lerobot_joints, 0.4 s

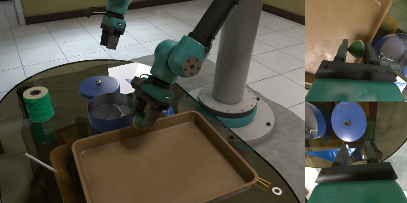R joints 9 69 97 49 -21 133, 607 -253 152, 40 -2 -92, -27 -96 -10, 44. L joints 8 91 48 133 -9 22, 824 117 102, 55 -11 -83, -16 -99 2, 43. Camera 1299 557 592, -63 -54 -56, -65 76 0
{"right_j1.pos": 9.0, "right_j2.pos": 69.1, "right_j3.pos": 97.3, "right_j4.pos": 49.1, "right_j5.pos": -20.6, "right_j6.pos": 132.9, "right_grip.pos": 46, "left_j1.pos": 7.6, "left_j2.pos": 90.9, "left_j3.pos": 48.4, "left_j4.pos": 133.2, "left_j5.pos": -8.7, "left_j6.pos": 21.7, "left_grip.pos": 46}

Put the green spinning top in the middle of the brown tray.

{"right_j1.pos": 9.0, "right_j2.pos": 69.2, "right_j3.pos": 97.3, "right_j4.pos": 49.2, "right_j5.pos": -20.7, "right_j6.pos": 132.7, "right_grip.pos": 46, "left_j1.pos": 14.3, "left_j2.pos": 92.4, "left_j3.pos": 42.1, "left_j4.pos": 142.1, "left_j5.pos": -10.5, "left_j6.pos": 13.7, "left_grip.pos": 35}
